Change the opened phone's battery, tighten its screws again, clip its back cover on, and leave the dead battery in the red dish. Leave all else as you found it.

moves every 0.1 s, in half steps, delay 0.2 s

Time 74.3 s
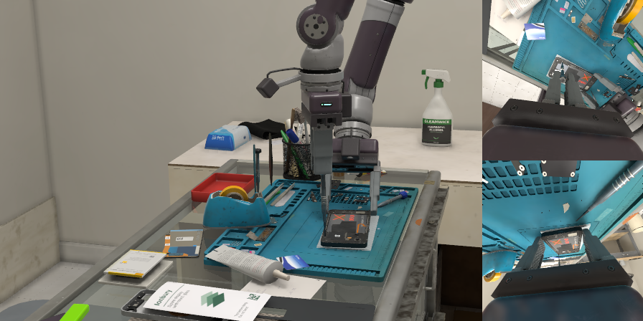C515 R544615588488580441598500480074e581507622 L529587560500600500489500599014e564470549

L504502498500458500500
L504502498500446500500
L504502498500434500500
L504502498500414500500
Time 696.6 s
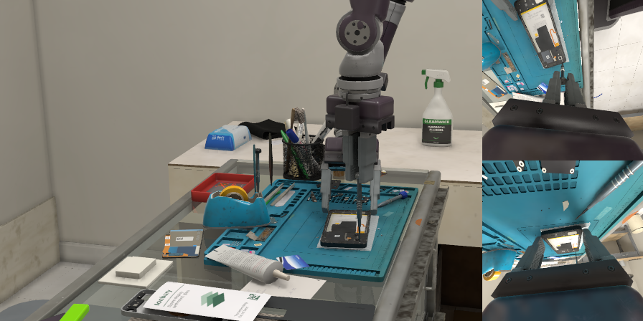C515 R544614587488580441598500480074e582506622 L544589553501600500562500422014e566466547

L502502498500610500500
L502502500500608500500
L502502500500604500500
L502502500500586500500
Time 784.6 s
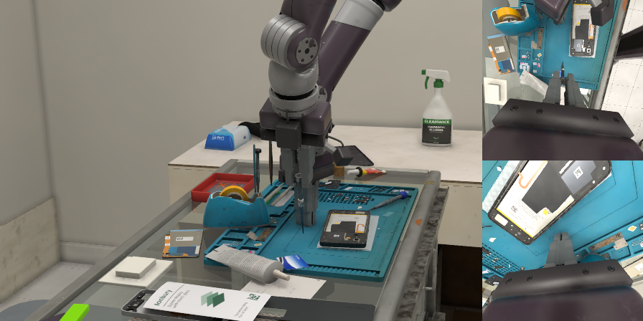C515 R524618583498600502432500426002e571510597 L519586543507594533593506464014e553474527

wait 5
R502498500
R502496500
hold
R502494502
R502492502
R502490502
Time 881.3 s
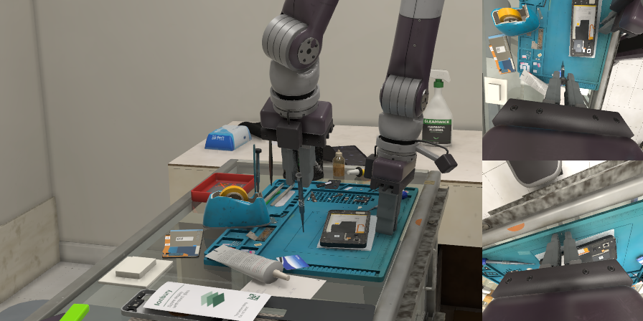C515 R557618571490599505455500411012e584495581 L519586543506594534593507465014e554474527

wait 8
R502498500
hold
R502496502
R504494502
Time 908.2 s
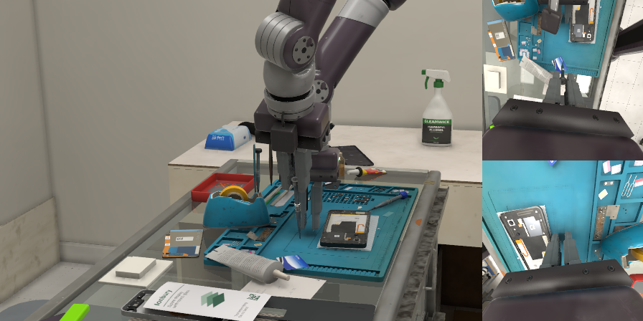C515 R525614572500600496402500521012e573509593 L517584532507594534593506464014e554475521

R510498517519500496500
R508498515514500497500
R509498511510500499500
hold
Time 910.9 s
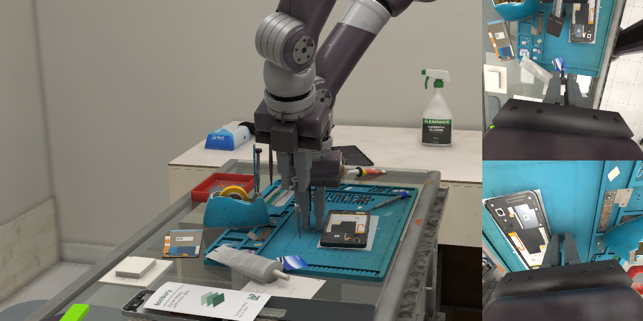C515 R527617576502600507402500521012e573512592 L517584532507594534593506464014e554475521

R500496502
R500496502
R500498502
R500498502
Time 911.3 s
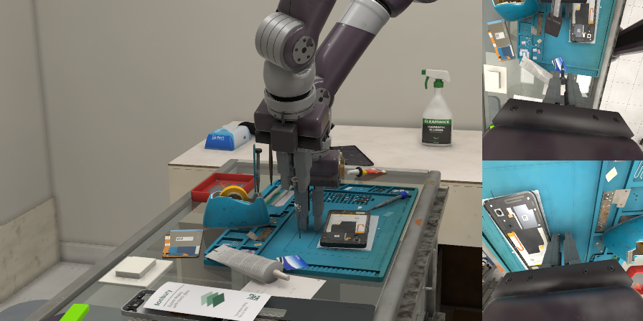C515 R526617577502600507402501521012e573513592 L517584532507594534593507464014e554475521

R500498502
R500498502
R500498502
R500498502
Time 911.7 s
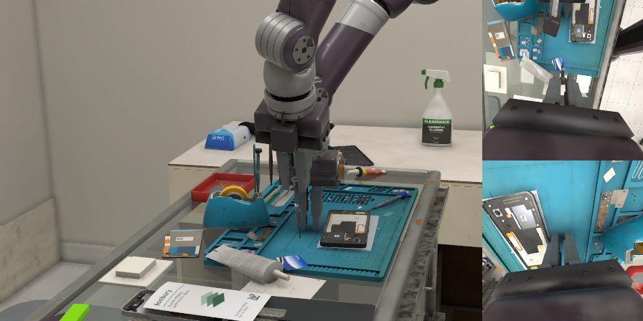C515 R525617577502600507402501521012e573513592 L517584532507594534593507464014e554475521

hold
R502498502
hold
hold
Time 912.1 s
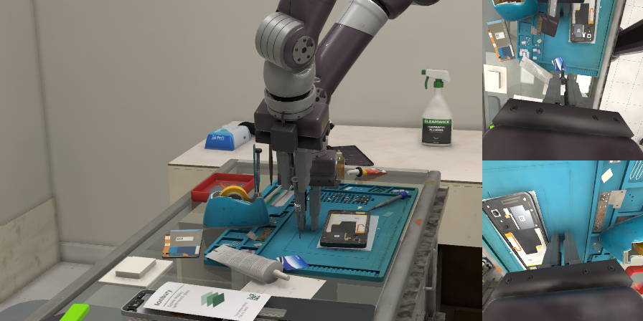C515 R525617577502600507402500521012e572514593 L517584532507594534593507464014e554475521

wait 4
R506496501
R508494501
R508496501
R508496499
R508498499
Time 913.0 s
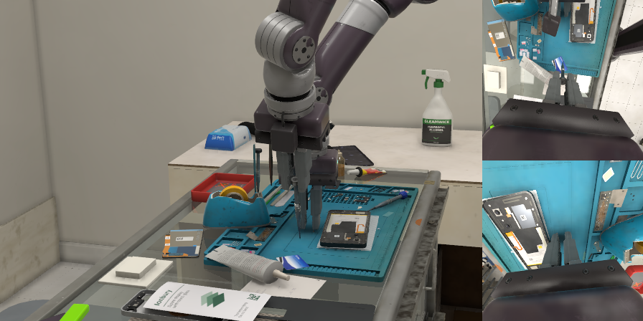C515 R526616577502600507402500521012e573513592 L517584532507594534593506464014e554475521

R508500501
hold
R504500500
R504502500
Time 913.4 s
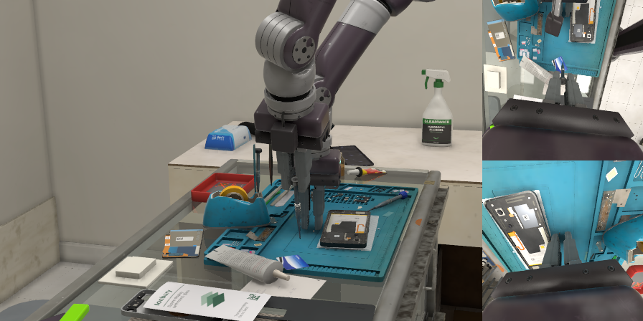C515 R527617577502600507402500521012e573512592 L517584532507594534593507464014e554475521

hold
hold
R502498502
R500498502
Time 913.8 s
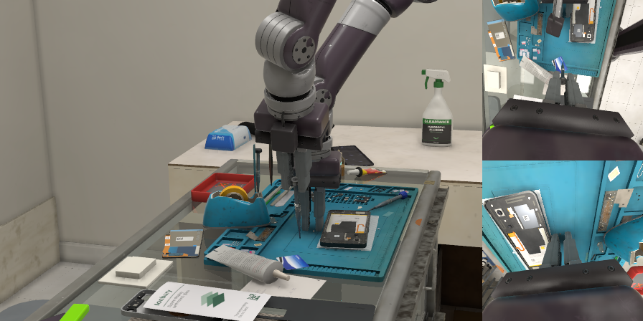C515 R527617576502600507402500521012e573513592 L517584532507594534593507464014e554475521

R500498502
R500498502
R500498502
R500498502
R500496502
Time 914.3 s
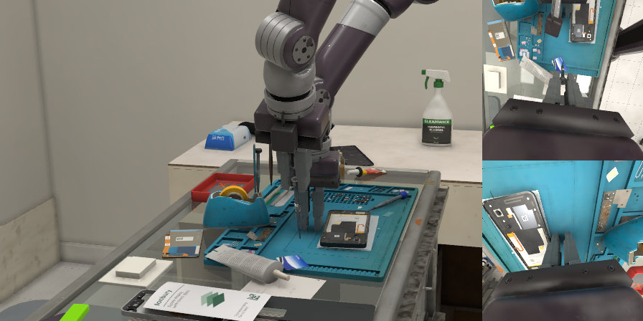C515 R526617577502600507402501521012e573513592 L517584532507594534593507464014e554475521

R500496502
R500498502
R500500502
R500498502
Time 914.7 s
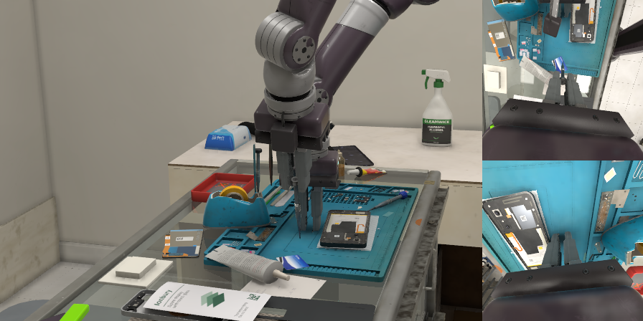C515 R526617577502600507402501521012e573514592 L517584532507594534593507464014e554475521

hold
hold
hold
hold
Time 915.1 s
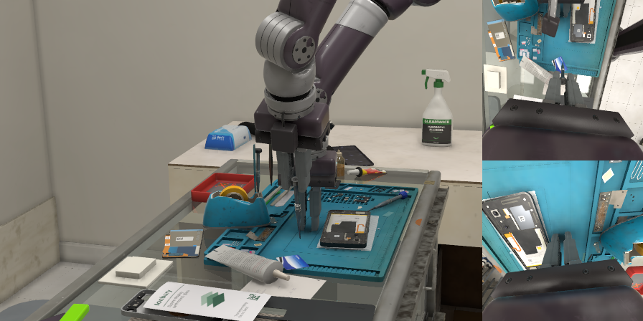C515 R525617577502600507402501521012e572514592 L517584532507594534593507464014e554475521

hold
hold
hold
hold
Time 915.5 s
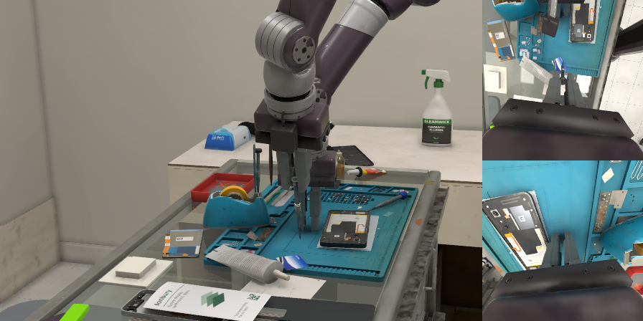C515 R525617577502600507402500521012e572514592 L517584532507594534593507464014e554475521

R504486502
R504476502500496500500
R500474500500472502500
R500480498500444502500
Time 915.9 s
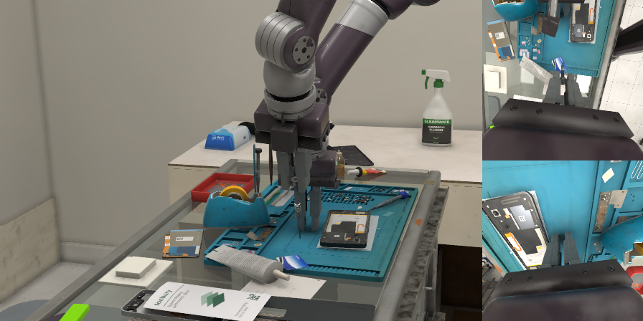C515 R525616577502600507402500521012e573512593 L517584532507594534593506464014e554475521

R498486496500424502500
R498494498502416502500
R498498498502414504500
R500498498504414504500
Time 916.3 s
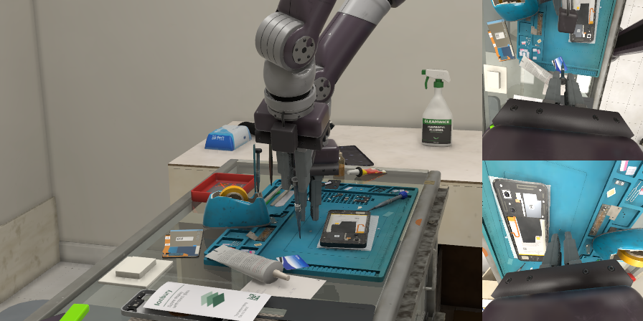C515 R524612576498600506402499479012e573508592 L517584532507594534593507464014e554475521

R500496496504414504500
R498496496506416505500
R498498498508424505500
R500500498508436503500
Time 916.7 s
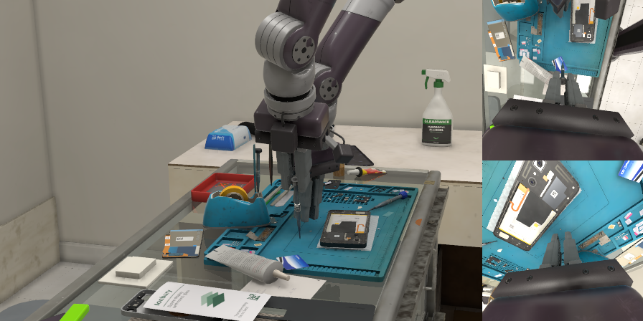C515 R524612575491600505433498426012e574506592 L517584532507594534593506464014e554475521

R502506498504458502500
R502512500502478500500
R502510502
R502502502500498500500
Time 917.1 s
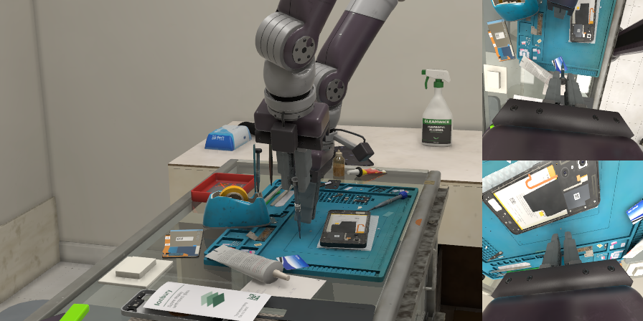C515 R523614575487599504468500405012e574506591 L517584532507594534593507464014e554475521

hold
R504498500
hold
hold
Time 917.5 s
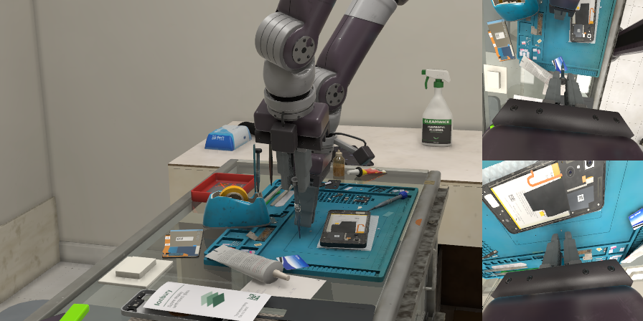C515 R523615575487599504470500405012e574507591 L517584532507594534593506464014e554475521

hold
R504508502
R504516502
R504514502
R502506500
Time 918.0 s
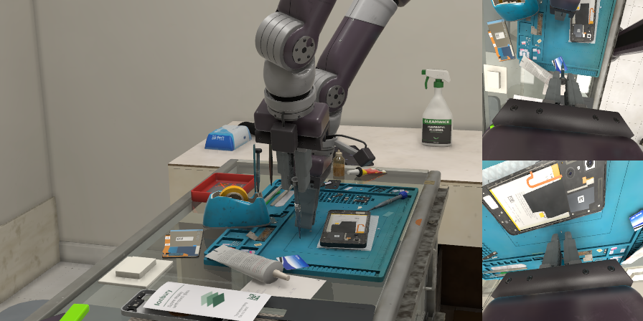C515 R523617575488599504470500405012e574508591 L517584532507594534593507464014e554475521

hold
R504500502
R504500502
hold
hold
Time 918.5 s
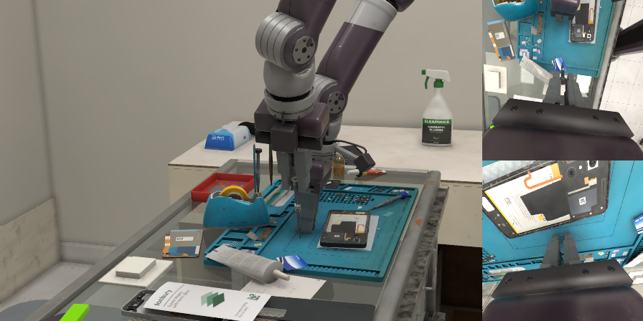C515 R523618575487599504470500405011e574509591 L517584532507594534593506464014e554475521

hold
hold
hold
R504500502500500500494
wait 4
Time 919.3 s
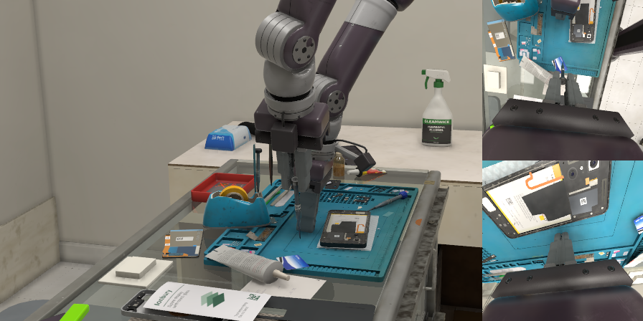C515 R523618575488599504470500405002e574509591 L517584532507594534593507464014e554475521

hold
hold
hold
R502500500
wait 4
R502498502
R502496502
R502494500500500502500
R502492500
R504490500
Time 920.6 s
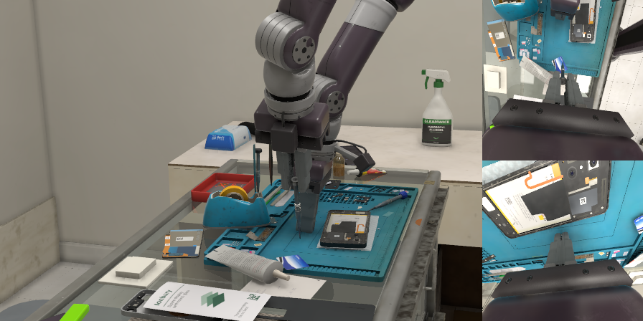C515 R523617575488599504470500405002e574509591 L517584532507594534593506464014e554475521

R502488502
R502488502
R502490502
hold
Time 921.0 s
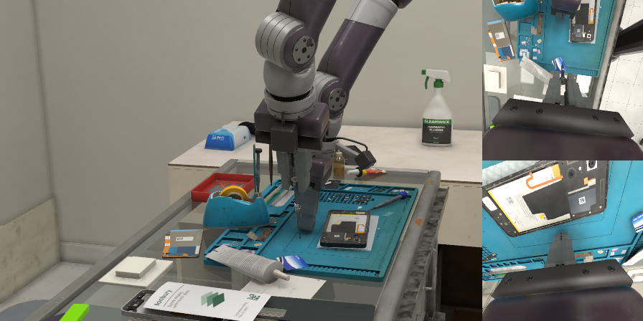C515 R523616575487599504470500405002e574507591 L517584532507594534593507464014e554475521

R504496500
hold
hold
hold
R502496504494512499500
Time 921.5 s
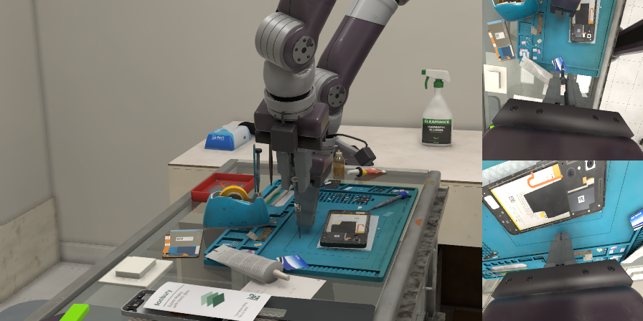C515 R523615575487599504470500405002e574507591 L517584532507594534593507464014e554475521

R501496506486526499500
R501496512478544500500
R503494514472558497500
R502492516469568493500
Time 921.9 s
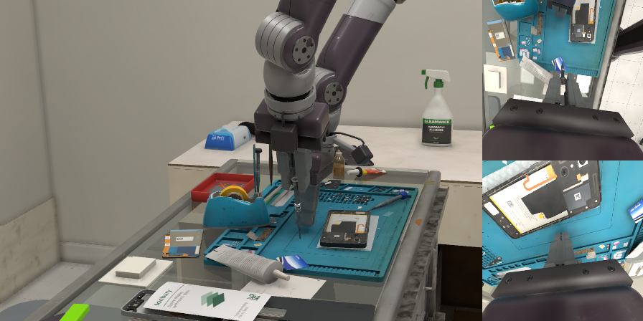C515 R523615576488599498453492412002e574506594 L517584532507594534593507464014e554475521

R502492516467568490500
R502494516467566488500
R501494514465564486500
R503496512465554486500
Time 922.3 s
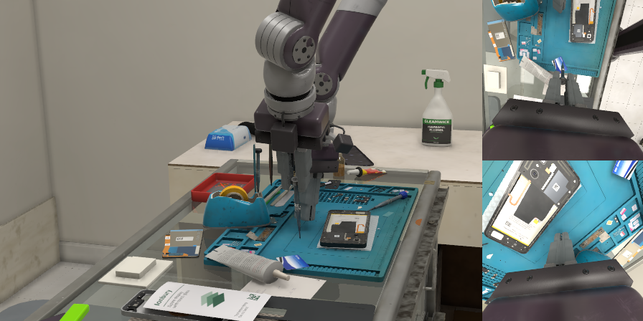C515 R523613579488598481417480448002e572503602 L517584532507594534593507464014e554475521

R503498508467542488500 L504496504
R505498507469532491500 L506494523
R506500505467524490500 L509492545498500502500
R506500503467520492500e488518535 L514486576496500502500e504492521
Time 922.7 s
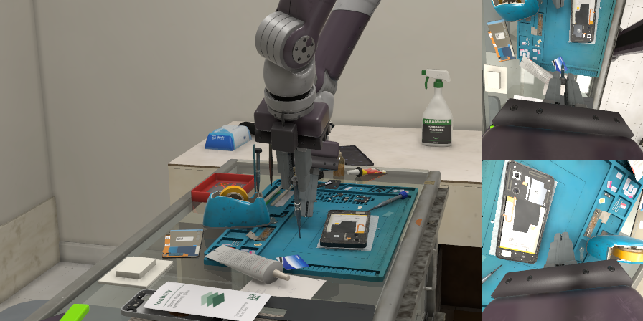C515 R523613580488592462403480483002e571504609 L517584534506594534593507464014e554474522

R506500503467518492500 L516480600494498501500
R506500503467518492500 L519480611492500501500
R504500502467516492500 L519482609494500501500
R506500501467516490500 L519488590496500504500
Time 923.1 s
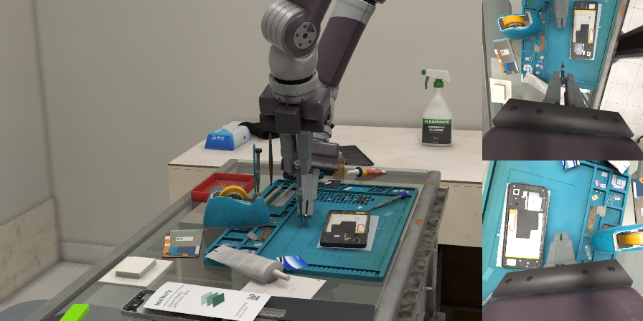C515 R524614581486582444401484501002e569508617 L520581552505596529593506464014e557469534

R504498500467516488500 L517494570496500504500
R506498503467514488500 L516504558495500506500
R504498502471512489500 L513508548495498506500
R506500503477510492500 L511514533496498504500
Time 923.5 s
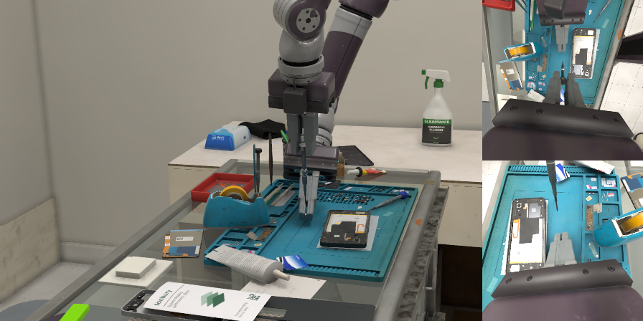C515 R524613581484568428401493515002e568515623 L523581568503597525593507464014e560467545

R504498502485506494500 L506516519498500502500
R504498500492502497500 L503510508
hold
hold
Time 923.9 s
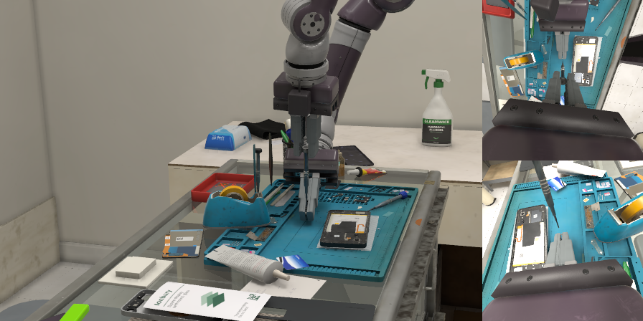C515 R524614581484559421402500521002e568519626 L524584573501597523593507464014e560469549

L504498498
hold
hold
hold
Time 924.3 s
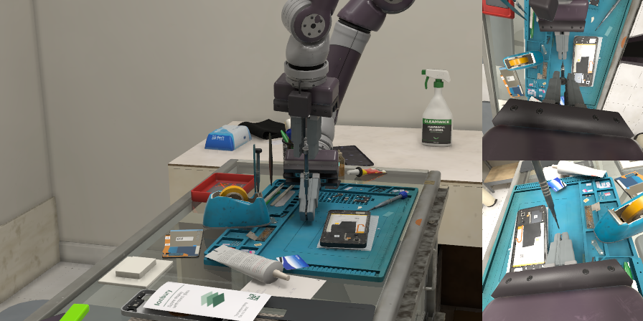C515 R524614581484559421402500521002e568520626 L524584572501597523593507464014e560469549

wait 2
L502502502
L501504506
L501504506
L502504504
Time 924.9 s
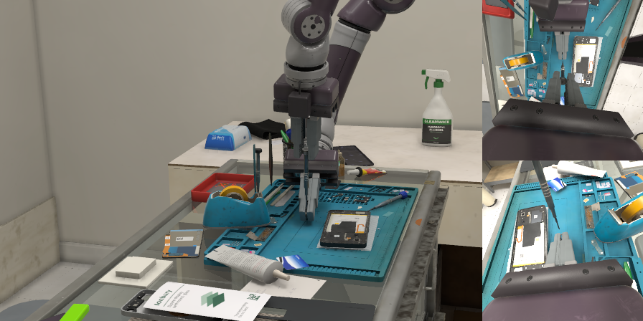C515 R524614581484559421402500520002e568520626 L524584573501597523593507464014e559470549

L502504502
L502502502
hold
hold
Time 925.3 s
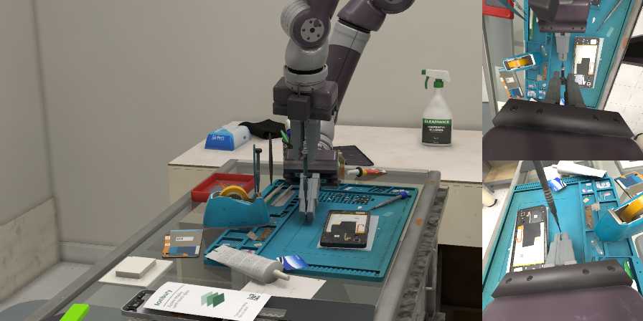C515 R524614581484559421402500520002e568520626 L524585573501597523593507464014e559470550

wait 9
L504500500
L504502500
L504502500
L502502500
hold
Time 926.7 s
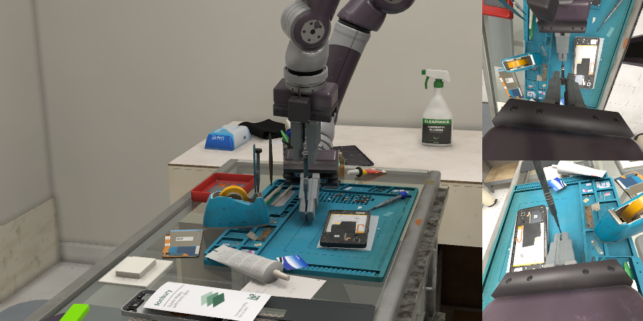C515 R524614581484559421402500520002e568520626 L524586573501597523593507464014e559471550

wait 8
L504498502
hold
hold
hold
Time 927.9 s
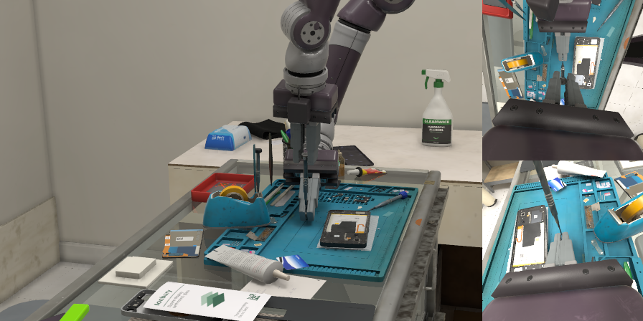C515 R524614581484559421402500520002e568520626 L524586574501597523593507464014e559471550

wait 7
R502498500498500500506
hold
R502498500500502500510
hold
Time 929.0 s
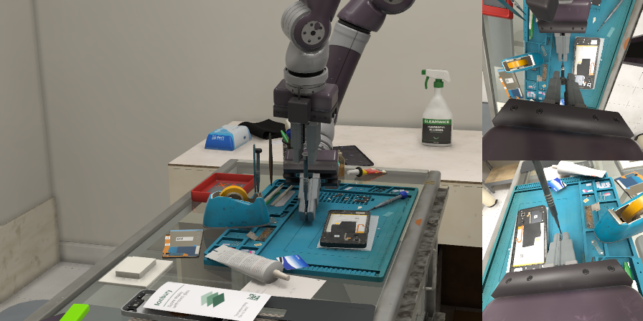C515 R524614581484559421402501520006e568520626 L524586574501597523593507464014e559471550

hold
hold
hold
hold
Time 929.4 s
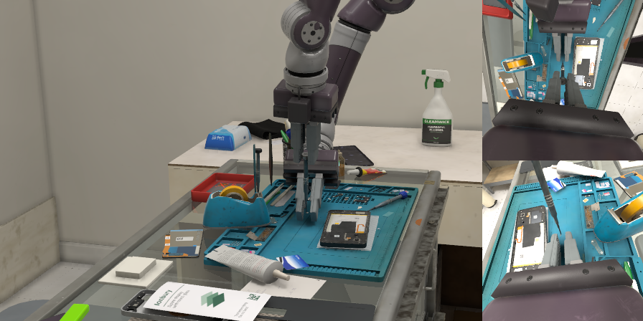C515 R524614581483559421402501521013e568520626 L524586574501597523593507464014e559471550

hold
hold
hold
hold
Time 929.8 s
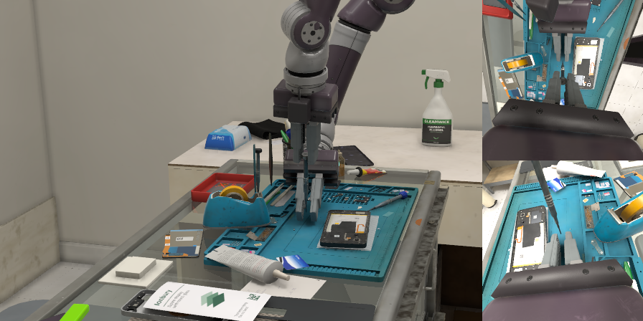C515 R524614581483559421402501521013e568520626 L524586574501597523593507464014e559471550

hold
hold
hold
hold
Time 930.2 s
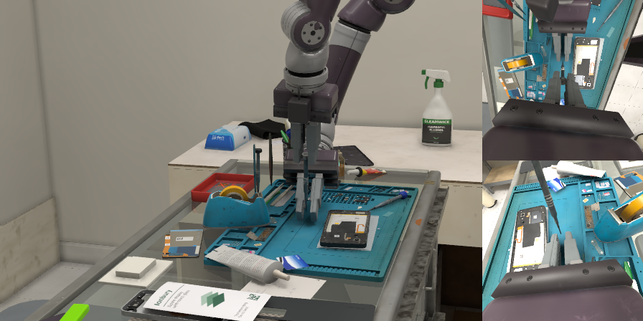C515 R524614581483559421402501521013e568520626 L524586574501597523593507464014e559471550

hold
hold
L502496498
L501486488
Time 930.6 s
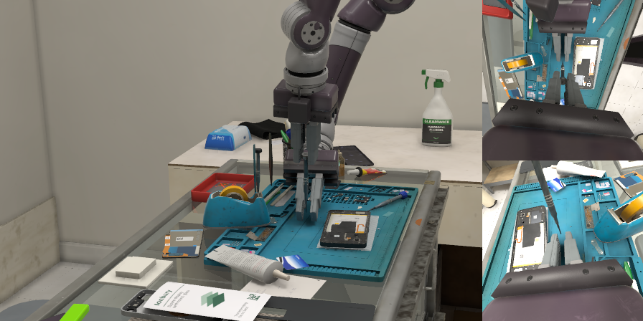C515 R524614581483559421402501521013e568520626 L524586574501597523593507464014e559471550

L499478474
L493484451504500498500
L489492429506500497500
L488502408508500497500
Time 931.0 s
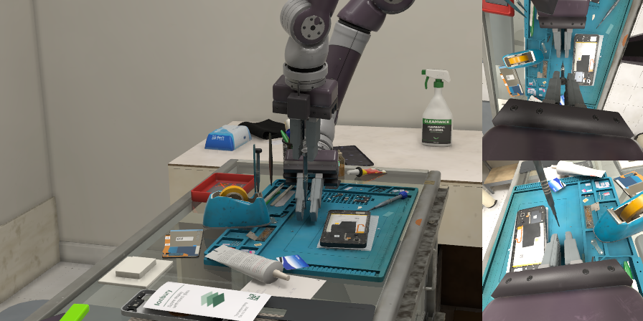C515 R524614581483559421402501521013e568520626 L523583568501597524593508464014e559469546

R502498500502498502500 L486506402508502497500
R500496500508496505500 L490508406509502495500
R500496498515492510500 L491506417507500495500
R498494498526486519500 L494504439504500496500
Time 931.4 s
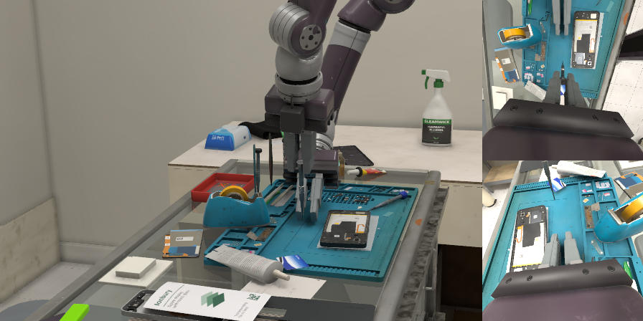C515 R524613581483560422402499520013e568519626 L520584549505595531593507464014e556472532

R496492498536482524500 L498500460502500498500
R494490499540478524500 L500498482
R494490499542476522500 L502498496500500500500
R494490499542474521500
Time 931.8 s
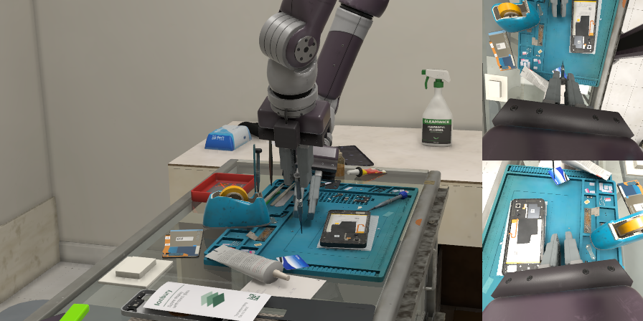C515 R523613581482574435402481506013e569510620 L518585539506594534593506464014e554474525

R494490497542474519500
R494490497542472519500
R494490497544468519500
R492492495544462519500
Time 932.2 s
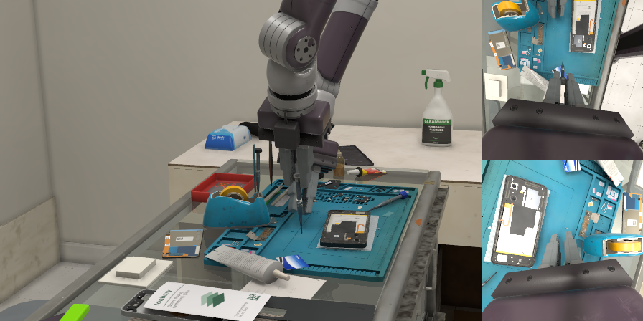C515 R521611580481588456407470479013e571503611 L518585540507594534593506464014e554474525

R491496491543456517500
R491500489543450515500
R491502489543446513500
R489504489543444511500
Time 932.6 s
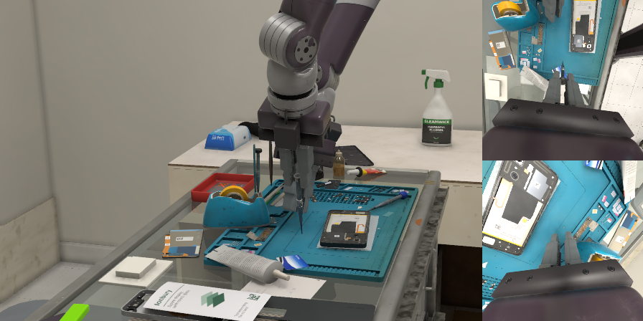C515 R519611578480596479423472442013e572501602 L518585540506594534593506464014e554474525

R489504491542446506500
R491502491538452504500
R493502493534458502500
R498510496522472500500
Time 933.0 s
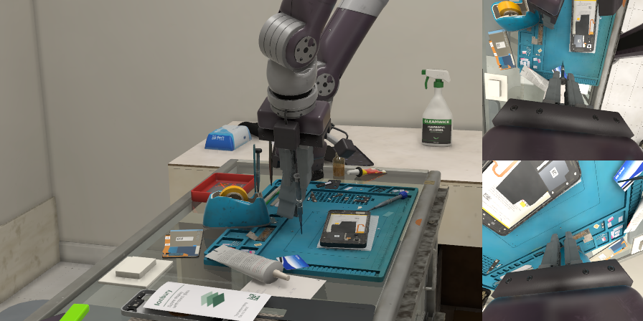C515 R516611576480598499454490412013e573505594 L518585540506594534593506464014e554474525

R500516500512484501500
hold
hold
R504498500
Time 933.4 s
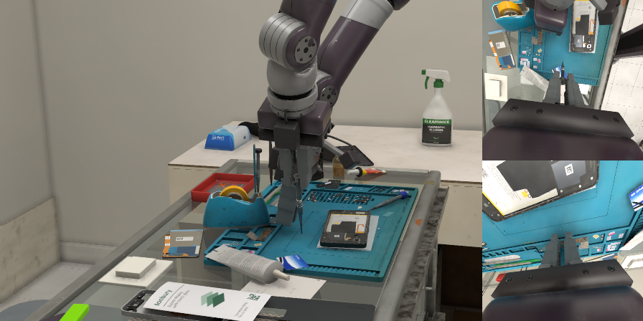C515 R515614575479598507467500406013e573510591 L518585540507594534593506464014e554474525

hold
hold
hold
hold
R504508502
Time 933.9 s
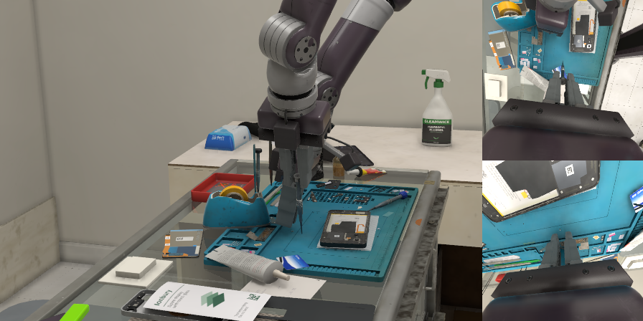C515 R515614575479597507467500406013e573510591 L518585540507594534593506464014e554474525

R506516505
R506516505
R504508502500500500500
hold
hold
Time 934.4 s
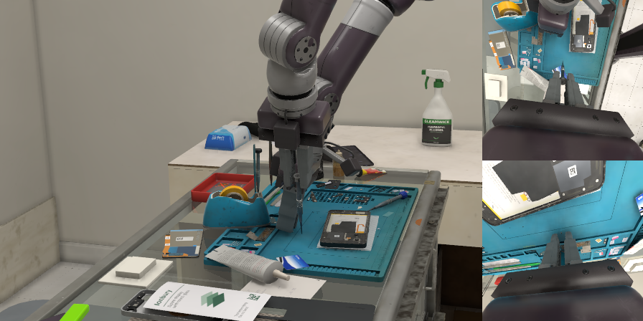C515 R515617576479598507466500406013e573512591 L518585540507594534593506464014e554474525

hold
R504500500
R504502500
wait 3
R504500500500500500492
hold
